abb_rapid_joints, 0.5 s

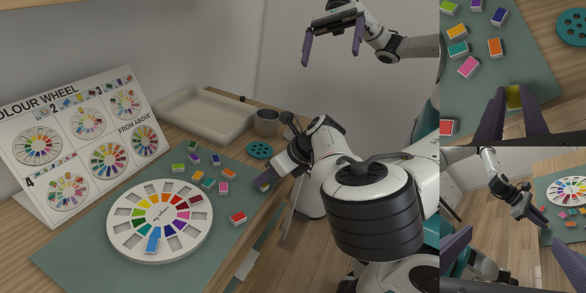R joints 61 36 -37 100 -63 89 -16, 400 -37 340, -27 81 -52, 90 2 -43, 128. L joints 67 67 -98 133 -148 62 71, 421 231 52, 51 -9 -86, -18 -98 0, 23. Torso joints 391. Base. Camera 193 780 576, 46 -67 -58, -81 -59 4
T_ROB_R: MoveAbsJ [61.0,35.6,-37.0,100.0,-62.5,89.0,-15.7], vmax, fine, tool0;
T_ROB_R: g_MoveTo 128.0;
T_ROB_L: MoveAbsJ [66.9,67.3,-98.2,133.1,-147.6,61.9,71.0], vmax, fine, tool0;
T_ROB_L: g_MoveTo 22.6;
Set_torso [391.2];
Set_base [0.0,0.0,0.0];

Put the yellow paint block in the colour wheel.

T_ROB_L: MoveAbsJ [72.0,71.4,-93.9,125.4,-134.3,58.0,59.8], vmax, fine, tool0;
T_ROB_L: g_MoveTo 0.0;
